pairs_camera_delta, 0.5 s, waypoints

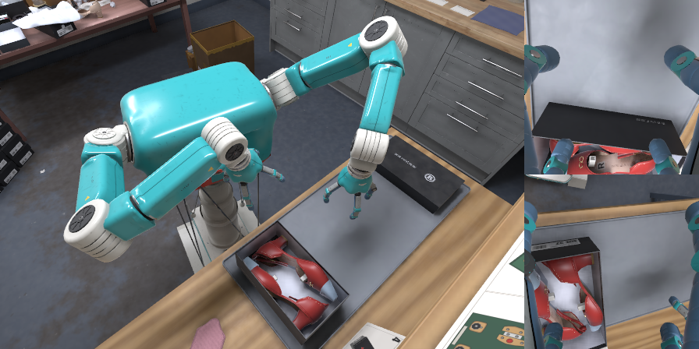R -22 12 774, 24 36 90, 97 -1 -25, 126, tips 0 -73 123, 73 0 123, 0 73 123, -73 0 123. L 236 65 845, 0 60 80, 100 -8 6, 100, tips 0 57 123, 56 0 123, 0 -57 124, -56 0 123. Base. Camera 925, 0 -60 -80

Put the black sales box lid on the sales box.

R: position x=+0 y=+0 z=+0 thumb thumb_x=+0 thumb_y=+0 thumb_z=+0 index index_x=+0 index_y=+0 index_z=+0 middle middle_x=+0 middle_y=+0 middle_z=+1 ring ring_x=+0 ring_y=+0 ring_z=+0 | L: position x=+0 y=+1 z=+0 grip=+1 thumb thumb_x=+0 thumb_y=+0 thumb_z=+0 index index_x=+0 index_y=+0 index_z=+0 middle middle_x=+0 middle_y=+0 middle_z=+0 ring ring_x=+0 ring_y=+0 ring_z=+0 | base forward=+15 left=-2 turn_left=+2.9
